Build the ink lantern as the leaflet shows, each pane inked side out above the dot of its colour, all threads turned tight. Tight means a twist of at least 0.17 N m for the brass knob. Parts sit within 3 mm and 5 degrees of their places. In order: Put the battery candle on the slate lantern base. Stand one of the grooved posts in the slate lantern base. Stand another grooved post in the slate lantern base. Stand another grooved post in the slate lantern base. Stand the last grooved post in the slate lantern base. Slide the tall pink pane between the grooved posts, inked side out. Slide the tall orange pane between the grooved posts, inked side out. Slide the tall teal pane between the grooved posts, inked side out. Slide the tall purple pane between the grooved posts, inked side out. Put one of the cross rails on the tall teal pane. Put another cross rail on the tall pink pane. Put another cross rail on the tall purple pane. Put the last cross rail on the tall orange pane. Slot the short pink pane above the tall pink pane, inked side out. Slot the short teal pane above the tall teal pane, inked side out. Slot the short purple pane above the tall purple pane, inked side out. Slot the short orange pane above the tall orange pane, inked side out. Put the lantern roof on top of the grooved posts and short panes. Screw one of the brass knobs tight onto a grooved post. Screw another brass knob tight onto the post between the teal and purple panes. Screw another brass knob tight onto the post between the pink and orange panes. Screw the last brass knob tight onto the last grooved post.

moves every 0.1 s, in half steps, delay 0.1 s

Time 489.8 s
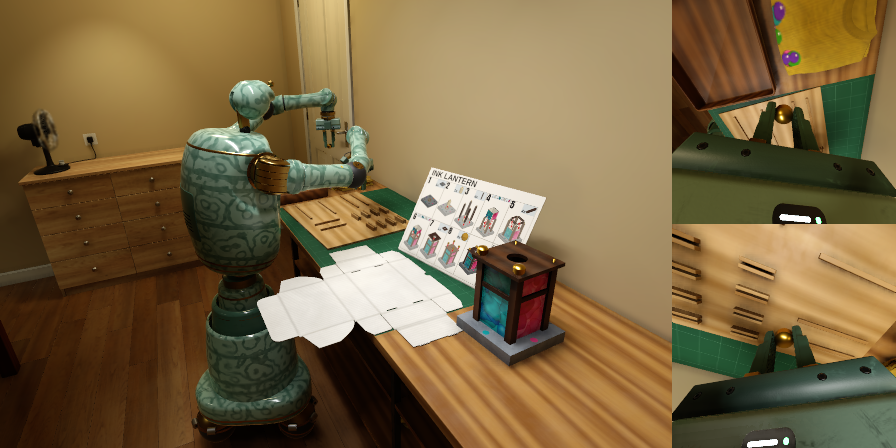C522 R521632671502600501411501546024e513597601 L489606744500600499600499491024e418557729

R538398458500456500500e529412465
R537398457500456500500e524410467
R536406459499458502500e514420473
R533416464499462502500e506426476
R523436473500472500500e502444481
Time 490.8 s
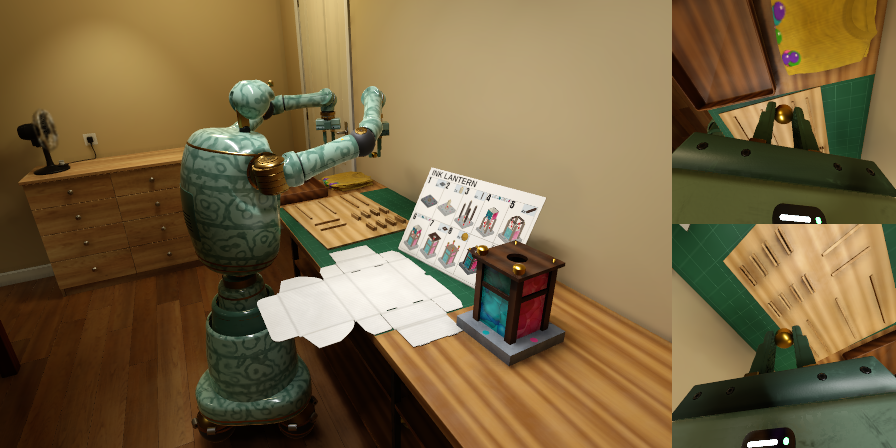C522 R534600658500600501400500497024e517571592 L489606744500600499600499491024e418557729

hold
B496497500
B490492500
B483485501
B477479501
B470474501
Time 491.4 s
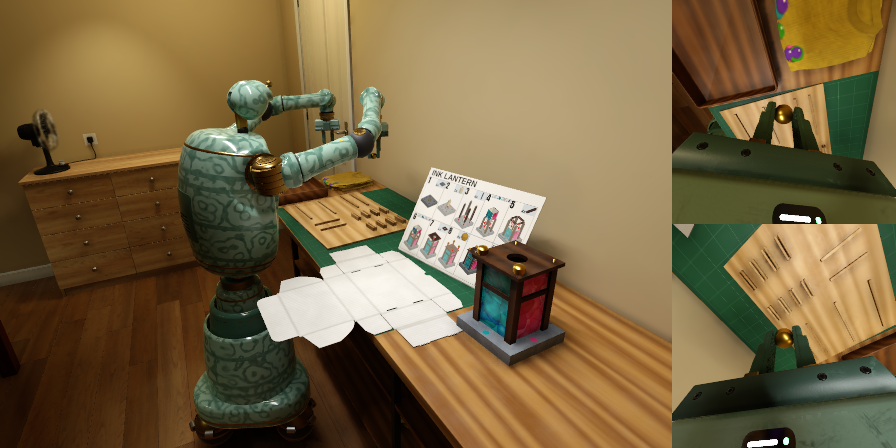C522 R532600652500600501400500497024e515571583 L486606738500600499600499492024e415557721

B464470501
B460466501
B457463501
B454461501
B453459501
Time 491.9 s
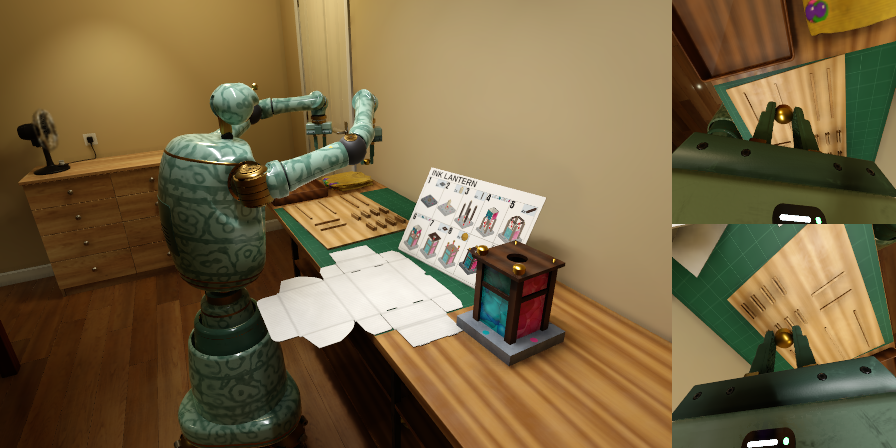C522 R523600627500600501400500497024e505571557 L477606712500600499600499492024e405557694

B453459501
B455461502
B457464501
B460466501
B466470501
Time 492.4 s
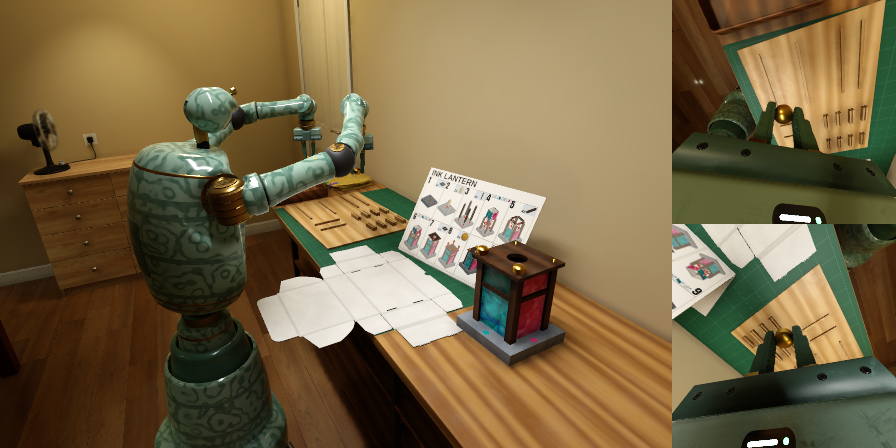C522 R511600595500600501400500496024e496571529 L465606680501600499600499492024e394557665

B471475501
B477481501
B484487500
B492492500
B497496500
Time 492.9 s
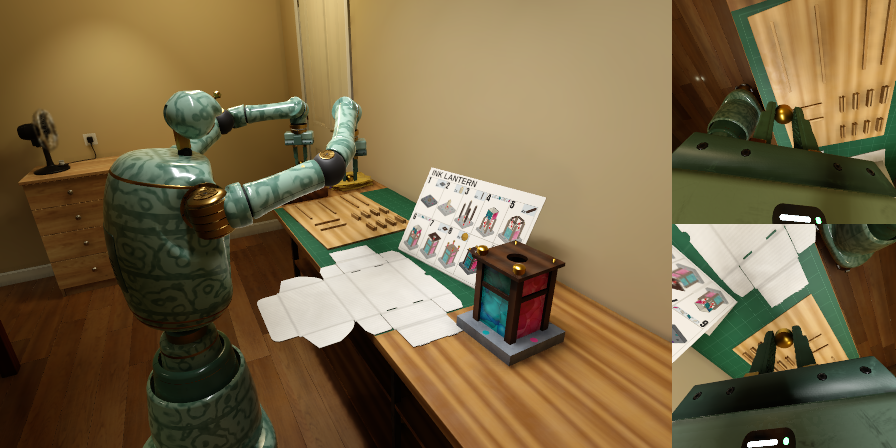C522 R506600582501600501400501496024e491571515 L460606667501600499600499493024e390557652

B499494500
B498487500
B497479500
B496472500
B495466500
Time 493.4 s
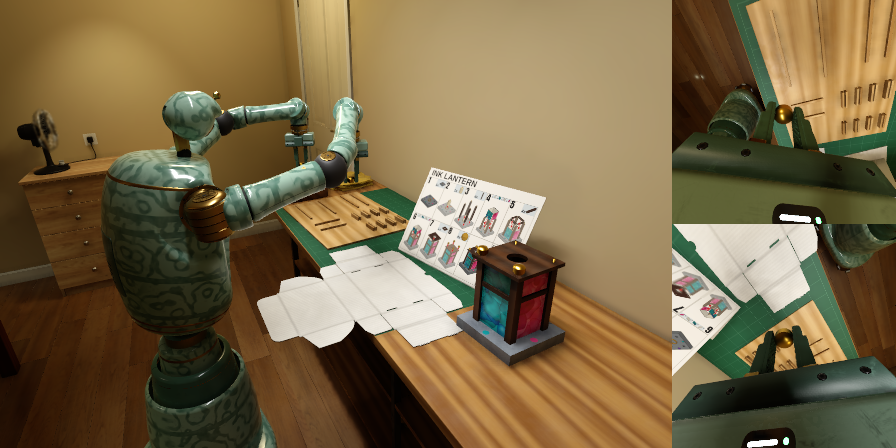C522 R510600574501600501400501496024e494571507 L464606659501600499600499493024e393557643

B494461500
B493455500
B492449500
B492445499
B491441499
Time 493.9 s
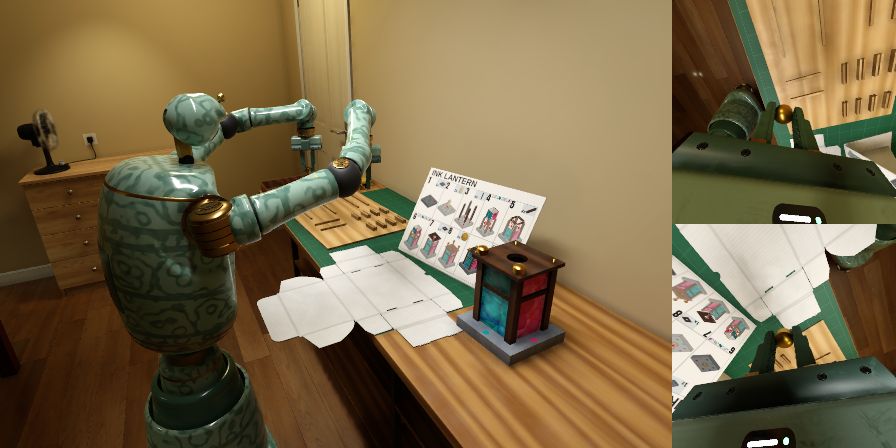C522 R518600553500600501400501496024e504571484 L472606639501600499600499493024e403557620

B490439500
B490437500
B490436500
B490436499
B490436499
